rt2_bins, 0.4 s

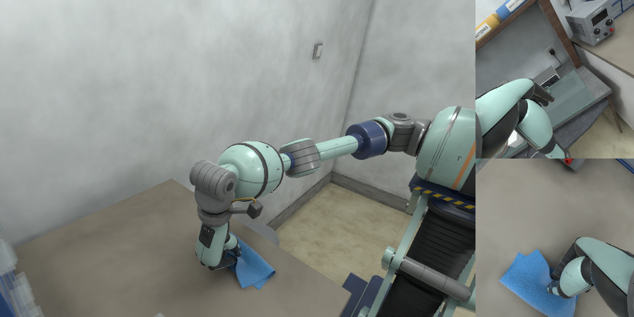R 626 -361 918, -66 3 -75, 75 -6 -66, 0, tips 14 39 125, 16 52 126, 6 45 63, -10 43 56. L 497 101 1059, 0 0 -100, -100 0 0, 96, tips 15 12 123, 21 -106 124, 4 -106 125, -13 -107 122. Camera 937 -98 1374, -67 -58 -46, -67 74 4

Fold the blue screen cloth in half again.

0 126 136 128 127 129 142 255 128 128 128 128 128 128 128 128 128 128 128 128 128 128 128 128 128 128 0 128 128 128 128 128 128 128 128 128 128 128 128
